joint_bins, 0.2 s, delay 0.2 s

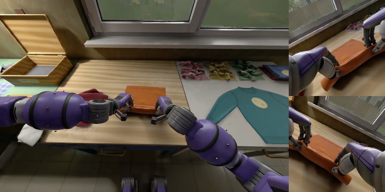R joints 37 33 -43 133 -1 -79 59, 423 -70 834, 16 17 -97, 99 -1 16, 6, tips 16 30 125, 21 52 125, 3 50 126, -12 47 121. L joints 95 52 -105 128 10 -56 93, 440 76 831, 10 -21 -97, -96 23 -15, 7, tips 16 -33 124, 20 -56 125, 4 -54 124, -12 -50 121. Torso joints 421. Base. Head 0 53. Camera 165 0 1294, 61 0 -79, 0 -100 0

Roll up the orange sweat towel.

148 120 136 108 164 110 116 0 128 128 128 128 128 128 128 128 128 128 128 128 147 116 125 105 190 135 94 0 128 128 128 128 128 128 128 128 128 128 128 128 128 128 128 128 128 128
